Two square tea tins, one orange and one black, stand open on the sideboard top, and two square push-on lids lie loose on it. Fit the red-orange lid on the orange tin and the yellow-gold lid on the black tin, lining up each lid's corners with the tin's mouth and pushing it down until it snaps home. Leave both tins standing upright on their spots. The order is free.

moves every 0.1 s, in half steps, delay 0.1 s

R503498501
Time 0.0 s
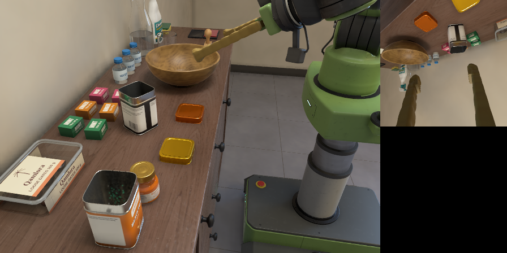C535 R512555397436553556439509421096e624444451

R503498503497502499500
R504500509491504495500
R505500517484508492500
R506500526478512488500
R508500525473516487500
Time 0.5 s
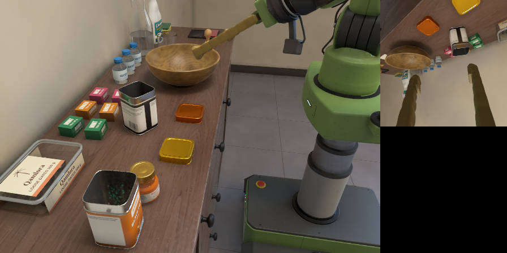C535 R512556399440558554437507423096e626444455

R508502520470518486500
R509502516470518486500
R507500512469518487500
R508500508469518489500
R508500503471518488500
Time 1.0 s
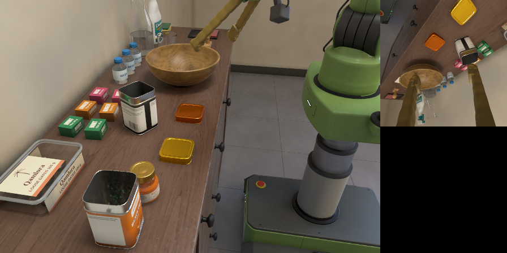C535 R514556405457579544425496434096e633443464

R506500498471520488500
R502500495469520489500
R499502492470520491500
R498502490472520490500
R494502485472520490500
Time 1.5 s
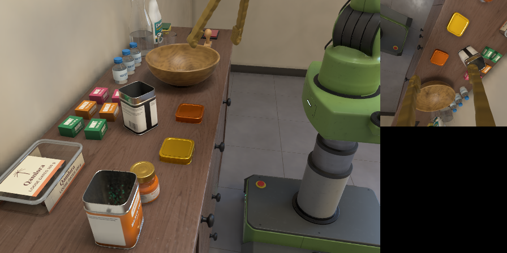C535 R514557404474594524412488454096e637443468

R491502484470522491500
R489504483470522491500
R485506480470522491500
R480510478472522490500
R478514479473522492500
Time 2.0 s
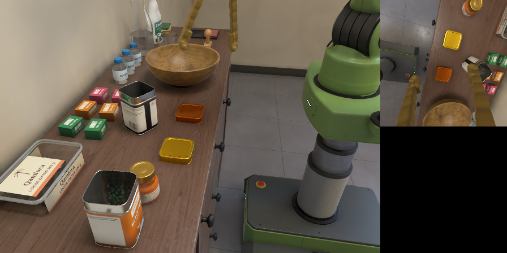C535 R510559400486599501404487477096e635443466

R474522478471522493500
R470530480470524491500
R464542480470524491500
R461558479473522492500
R463574483475522493500
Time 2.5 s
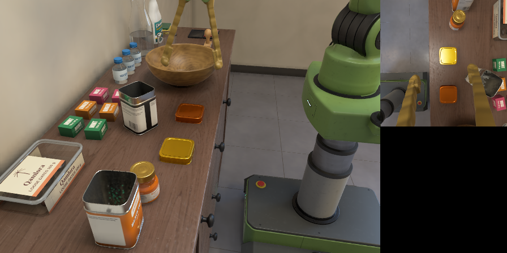C535 R501568394492597477400492501096e626443461

R462588486478520494500
R470592491481516495500
R477588492486510497500
R485572495492506497500
R493552499497504497500
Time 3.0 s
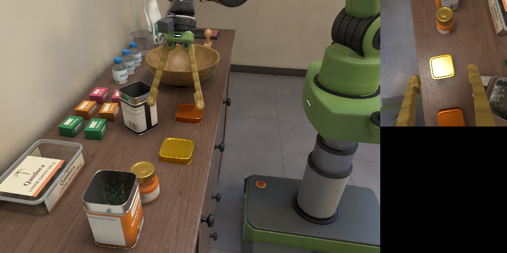C535 R492592391492592461401499517096e604447454

R497528499
R501508497
hold
hold
R502498499
